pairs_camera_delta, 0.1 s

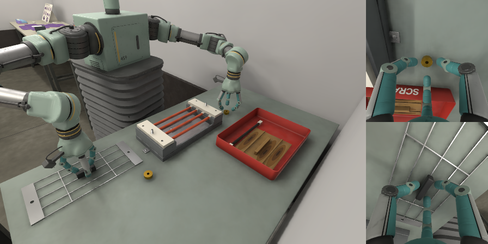R -327 155 630, -3 81 58, -68 -45 59, 36, tips 0 -26 147, 23 13 147, -23 13 147. L 224 -80 950, -3 82 58, 17 -56 81, 46, tips 0 31 147, 26 -16 147, -27 -15 147. Base. Camera 525, 3 -81 -58

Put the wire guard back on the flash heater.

R: position x=+0 y=+0 z=+0 grip=-2 thumb thumb_x=+0 thumb_y=+2 thumb_z=+0 index index_x=-2 index_y=-1 index_z=+0 middle middle_x=+1 middle_y=-1 middle_z=+0 | L: position x=+0 y=+0 z=+0 grip=+1 thumb thumb_x=+0 thumb_y=+0 thumb_z=+0 index index_x=+0 index_y=+0 index_z=+0 middle middle_x=+0 middle_y=+0 middle_z=+0 | base forward=+0 left=+0 turn_left=+0.0
